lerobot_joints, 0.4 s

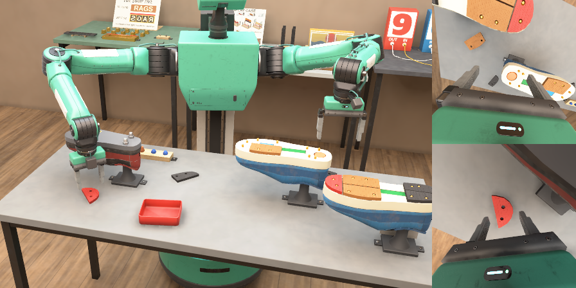R joints 107 66 -124 99 -86 71 -1, 560 -449 53, 0 0 -100, -52 85 0, 68. L joints 118 46 -111 79 108 -94 24, 663 359 289, 0 1 -100, -10 -99 -1, 110. Torso joints 561. Base. Camera 1942 -64 907, -89 3 -45, 2 100 2
{"right_j1.pos": 107.5, "right_j2.pos": 65.8, "right_j3.pos": -124.5, "right_j4.pos": 99.1, "right_j5.pos": -86.0, "right_j6.pos": 70.7, "right_j7.pos": -0.7, "right_grip.pos": 62, "left_j1.pos": 118.0, "left_j2.pos": 46.3, "left_j3.pos": -110.9, "left_j4.pos": 79.1, "left_j5.pos": 108.4, "left_j6.pos": -93.8, "left_j7.pos": 24.1, "left_grip.pos": 100, "t1.pos": 560.9, "forward.pos": 0.0, "left.pos": 0.0, "turn_left.pos": 0.0}

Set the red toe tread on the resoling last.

{"right_j1.pos": 106.7, "right_j2.pos": 65.8, "right_j3.pos": -124.6, "right_j4.pos": 99.2, "right_j5.pos": -86.4, "right_j6.pos": 69.9, "right_j7.pos": 0.4, "right_grip.pos": 62, "left_j1.pos": 118.0, "left_j2.pos": 46.3, "left_j3.pos": -110.9, "left_j4.pos": 79.1, "left_j5.pos": 108.4, "left_j6.pos": -93.8, "left_j7.pos": 24.1, "left_grip.pos": 100, "t1.pos": 560.9, "forward.pos": 0.1, "left.pos": 0.0, "turn_left.pos": 0.0}
